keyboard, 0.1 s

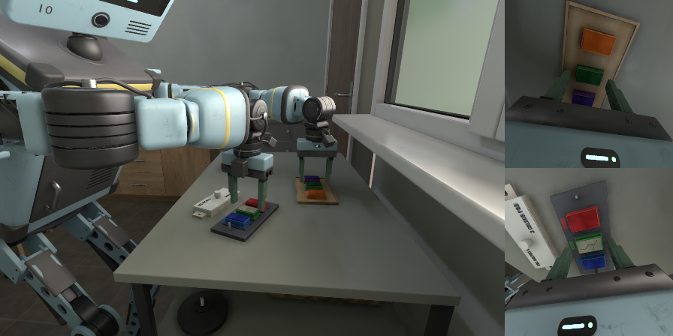R -16 272 575, -2 100 1, 88 2 -48, 66. L 186 279 745, 0 100 -1, -99 0 10, 66. Base. Camera 320, 0 31 95, 100 2 0

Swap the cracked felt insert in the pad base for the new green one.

R> f5 L> f5
